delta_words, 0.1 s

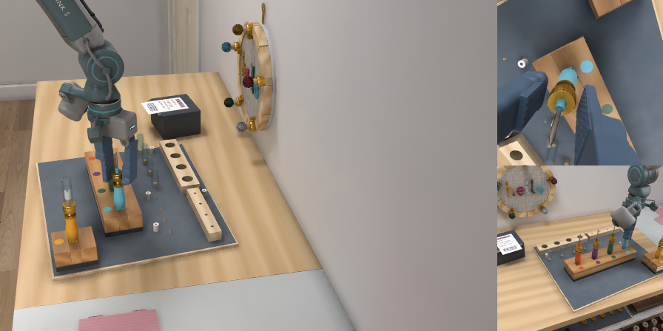R -258 690 1122, 1 100 0, -92 0 38, 33. Base. Camera 822, 2 51 86, 100 -4 0

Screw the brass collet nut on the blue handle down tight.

R left 1 up 1 near 8 ccw 28 B500500500
